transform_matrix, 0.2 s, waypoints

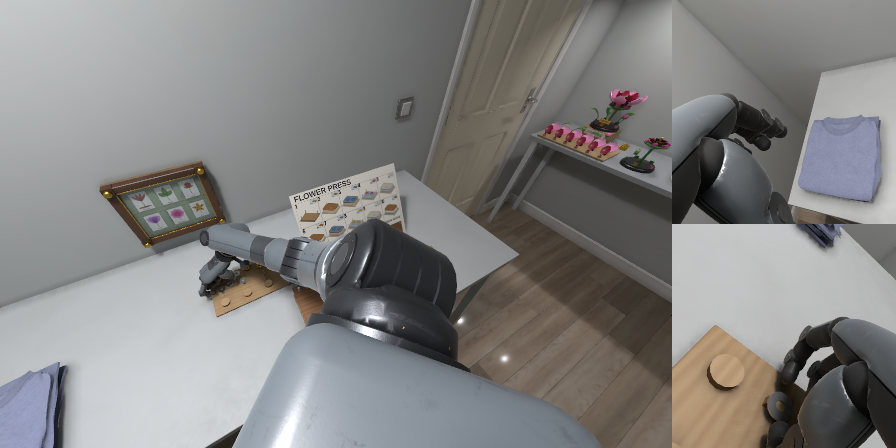R 599 -371 16, -1 -1 -100, 65 76 -1, 19, tips 17 22 107, 26 71 109, 6 44 75, -13 40 67. L 497 162 578, 0 0 -100, -100 0 0, 96, tips 17 13 122, 29 -106 123, 6 -107 125, -18 -107 121. Base. Head -70 45. Camera 79 -77 772, 25 -67 -70, -94 -35 0
right matrix: -0.764 0.645 -0.006 0.599 0.645 0.764 -0.007 -0.371 0.000 -0.009 -1.000 0.016; gripper: 0.019; thumb: 0.017 0.022 0.107; index: 0.026 0.071 0.109; middle: 0.006 0.044 0.075; ring: -0.013 0.040 0.067
left matrix: 0.000 -1.000 0.000 0.497 -1.000 0.000 0.000 0.162 0.000 0.000 -1.000 0.578; gripper: 0.096; thumb: 0.017 0.013 0.122; index: 0.029 -0.106 0.123; middle: 0.006 -0.107 0.125; ring: -0.018 -0.107 0.121
base: 0.000 0.000 0.000
head: -1.216 0.778

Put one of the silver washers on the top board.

right matrix: -0.764 0.645 -0.006 0.599 0.645 0.764 -0.008 -0.371 -0.001 -0.010 -1.000 0.015; gripper: 0.020; index: 0.026 0.072 0.109; middle: 0.006 0.044 0.074
left matrix: 0.000 -1.000 0.000 0.497 -1.000 0.000 -0.001 0.162 0.001 0.000 -1.000 0.578
head: -1.215 0.777
